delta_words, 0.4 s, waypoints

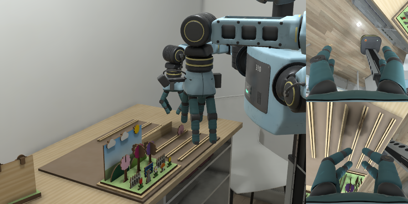R 79 527 1593, 0 100 0, 98 0 -21, 22, tips 19 -19 131, 19 19 131, -19 19 131, -19 -19 131. L 99 341 902, 0 100 0, -12 0 99, 112, tips 19 66 131, 19 -66 131, -19 -66 131, -19 66 131. Base. Camera 676, 0 30 95, 100 1 0

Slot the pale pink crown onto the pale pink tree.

R right 29 down 50 away 67 cw 18 open 1t500500500i500500500m500500500 L right 0 tipaway 0 B500500500
